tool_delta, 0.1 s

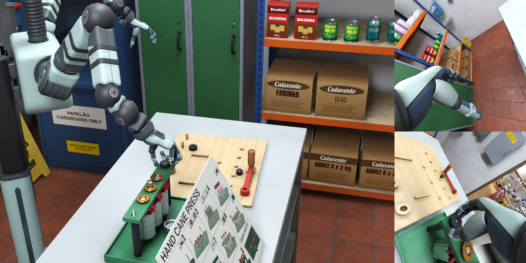R -117 849 1416, 1 100 0, 100 -1 9, 36, tips 12 15 104, 20 64 105, 5 64 105, -8 34 55. L -246 766 2238, 0 100 0, -93 0 -36, 81, tips 13 10 103, 18 -89 104, 3 -89 105, -11 -90 102. Base. Camera 1013, -1 47 88, 100 3 0

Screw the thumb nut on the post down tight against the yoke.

R499500501500500443501t500500500i500500500m500499500r500500500 L500500500
